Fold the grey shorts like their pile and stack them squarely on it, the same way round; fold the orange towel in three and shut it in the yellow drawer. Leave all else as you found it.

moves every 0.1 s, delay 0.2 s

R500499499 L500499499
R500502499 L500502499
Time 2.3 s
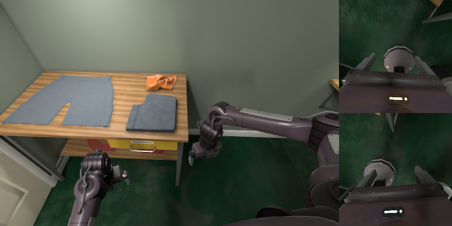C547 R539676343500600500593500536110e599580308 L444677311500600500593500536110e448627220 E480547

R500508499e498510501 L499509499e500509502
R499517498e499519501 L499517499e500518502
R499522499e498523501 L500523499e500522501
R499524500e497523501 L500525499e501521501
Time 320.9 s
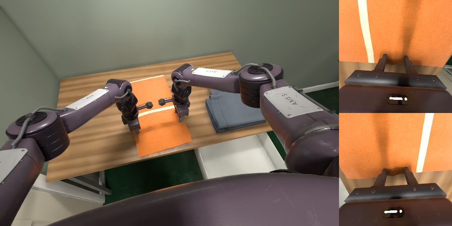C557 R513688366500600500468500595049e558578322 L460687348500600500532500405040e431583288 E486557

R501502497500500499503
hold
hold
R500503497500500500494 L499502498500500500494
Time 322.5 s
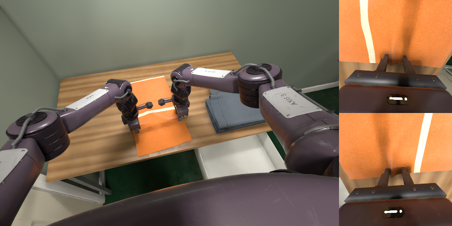C557 R513688366500600500468500595035e558578322 L459688348500600500532500405039e431583288 E486557

hold
R501502498500500500495 L499502498499500500493
hold
L500501498
R501503497
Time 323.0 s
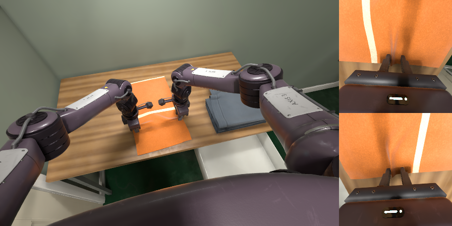C557 R513688366500600500468500595028e558578322 L459688348500600500532500405028e432583289 E486557

R501503497500500499493 L500501498500500500493
hold
R501502498 L499502497
hold
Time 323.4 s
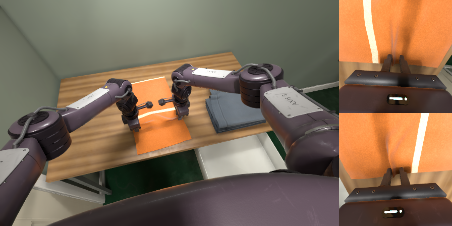C557 R513688366500600500468500595022e558578322 L460687348500600499532499405021e432583289 E486557

R501502498499500500492 L500502498500500500492
hold
R500503498500500500500 L500502497
hold
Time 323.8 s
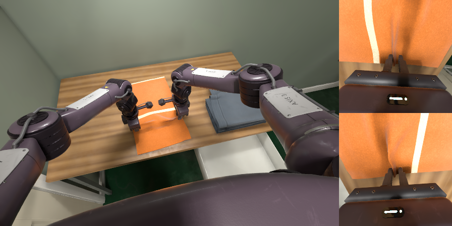C557 R513688366500600500468500595015e558578322 L459688348500600500532500405015e432583289 E486557

R501502498500500500494 L500502497500500500493
hold
hold
hold
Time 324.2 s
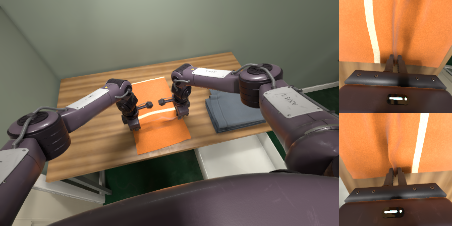C557 R513688366500600500468500595011e558578322 L459687349500600500532500405011e432583289 E486557

R500502498500500500494 L500502497500500500495
R500502498500500500494
hold
L499502497
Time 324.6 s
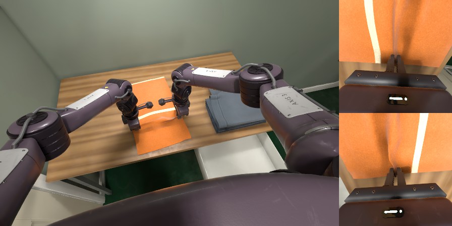C557 R513687366500600500468500595009e558578322 L460687349500600500532500405006e432583289 E486557

R500502498 L499503497
hold
hold
L499502497
hold
hold
R500502498 L500502497499500500490
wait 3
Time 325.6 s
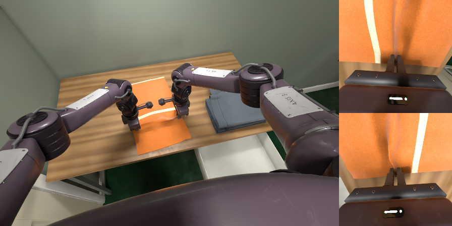C557 R513687366500600500468500595008e558578322 L459688349500600500532500405006e432583289 E486557

R500502498
hold
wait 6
R500499498 L499499497
R500495498 L499495497
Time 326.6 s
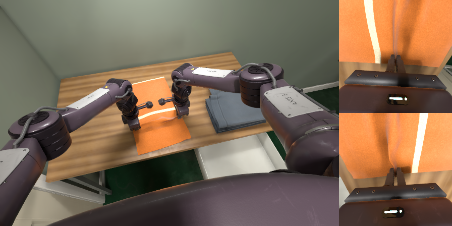C557 R513687366500600500468500595008e559578322 L460687349500600500532500405005e432583289 E486557

R500493498500501499500 L499492497
R501492498 L500490497
R501490498501501500490 L500489498501501500500
R500488498 L500488498
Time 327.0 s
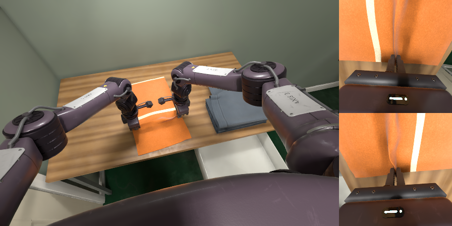C557 R513685365500600499468501595006e560577322 L459686348500600499532499405004e430583288 E486557

R500487498 L499487498
R500488498 L499487498
R500487499501500500500 L500487499501500500500
R499486499502500500500 L499486499502500501500
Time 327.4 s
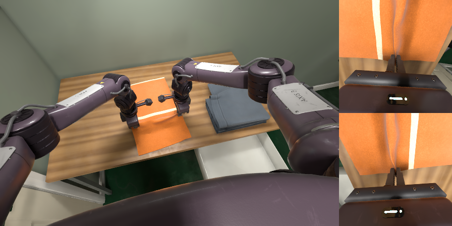C557 R514680365500600500469500595005e563575323 L459680348500600500531500405004e427581288 E486557

R500485500 L499485499
R499484500502500501500 L500484500502500500500
R500483500 L499483500502500501500
R500483500502500501500 L499482500502500501500
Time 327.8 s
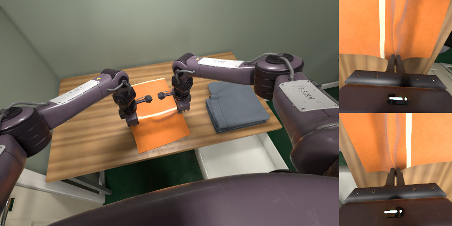C557 R513675365500600502469498595005e566572323 L459675348499600502531502405004e423579288 E486557

R499482500503500501500 L499482500502501501500
R499481501 L499481500502500500500
R499480501502500500500 L500480501503500500500
R499479500502500500500 L499479501
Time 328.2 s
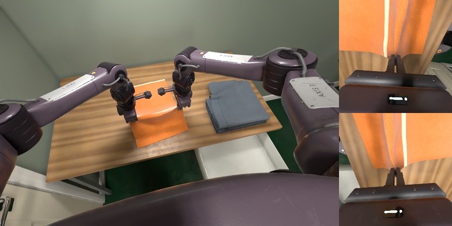C557 R513666366498600506469494595005e570569323 L459666349498600505531506405004e419576288 E486557

R499478501503500501500 L499479501502500501500e497485504
R500479501 L499480501502500501500e498482505
R500487500 L499487500e500490503
Le502496502
